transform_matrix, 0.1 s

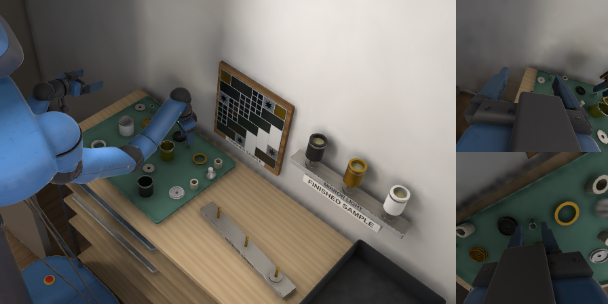R 688 -89 64, 14 -4 -99, -27 -96 0, 38. L 517 273 233, 94 12 -32, 13 -99 0, 94. Base. Camera -368 -1126 1573, 54 42 -73, 68 -73 8
right matrix: 0.953 -0.269 0.142 0.688 -0.266 -0.963 -0.041 -0.089 0.148 0.001 -0.989 0.064; gripper: 0.038
left matrix: 0.313 0.128 0.941 0.517 0.042 -0.992 0.121 0.273 0.949 0.002 -0.316 0.233; gripper: 0.094
base: 0.000 0.000 0.000

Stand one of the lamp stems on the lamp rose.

right matrix: 0.953 -0.269 0.142 0.687 -0.266 -0.963 -0.041 -0.090 0.148 0.001 -0.989 0.042
